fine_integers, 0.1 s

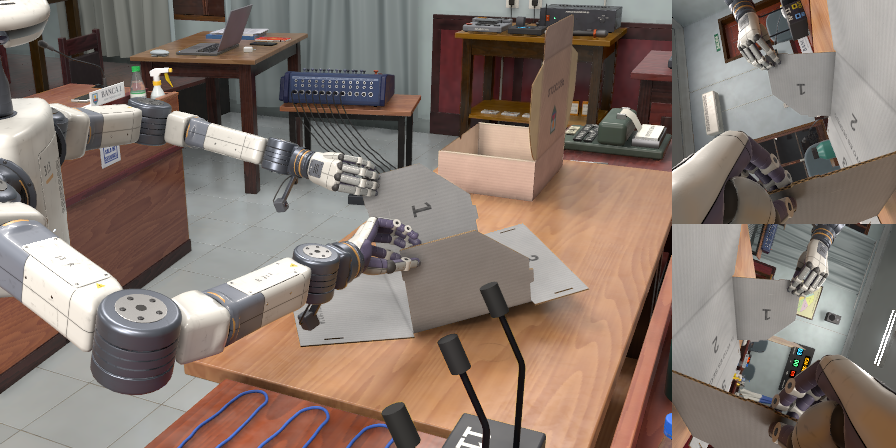R 703 -126 161, 96 11 -27, -5 97 23, 0, tips 15 39 124, 25 51 125, 4 52 124, -12 56 121, -27 51 109. L 708 243 162, 96 -11 -27, 5 97 -22, 0, tips 13 -41 123, 20 -53 125, 5 -55 124, -13 -56 121, -28 -53 109. Camera 400 -1350 695, 14 93 -35, 99 -15 -1
70300,-12623,16107,1108,18488,2460,0,1494,3936,12371,2498,5131,12519,379,5191,12375,-1245,5578,12060,-2749,5067,10934,70787,24332,16225,-1017,18501,-2394,0,1315,-4149,12266,2030,-5279,12484,478,-5463,12393,-1256,-5588,12073,-2801,-5252,10926

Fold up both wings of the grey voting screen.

68343,-12534,15076,634,18467,2554,0,1870,7239,10642,1936,3134,11468,459,4631,12081,-1245,5321,11959,-2741,5106,10934,68799,24319,15439,-594,18469,-2558,0,1951,-7052,10758,1924,-3002,11277,492,-4793,12058,-1233,-5412,12004,-2795,-5248,10927
